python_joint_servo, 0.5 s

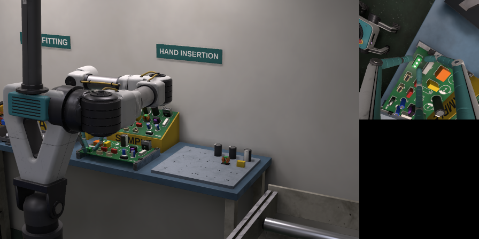R joints 92 -1 -91 91 87 -88 92, 519 197 844, 0 1 -100, 100 1 0, 31, tips 0 -24 199, 18 11 199, -18 11 199. Torso joints 280. Base. Camera -1133 -1052 1604, 85 43 -30, 46 -89 0
arm.servo_j([1.611, -0.017, -1.594, 1.596, 1.513, -1.544, 1.601])
arm.gripper.move(0.031)
arm.move_thumb(0.000, -0.024, 0.199)
arm.move_index(0.018, 0.011, 0.199)
arm.move_middle(-0.018, 0.011, 0.199)
torso.move(0.280)
base.move(0.000, 0.000, 0.000)

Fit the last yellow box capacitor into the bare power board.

arm.servo_j([1.629, -0.009, -1.575, 1.611, 1.532, -1.563, 1.606])
arm.gripper.move(0.030)
arm.move_thumb(0.000, -0.021, 0.199)
arm.move_index(0.019, 0.011, 0.199)
arm.move_middle(-0.019, 0.011, 0.199)
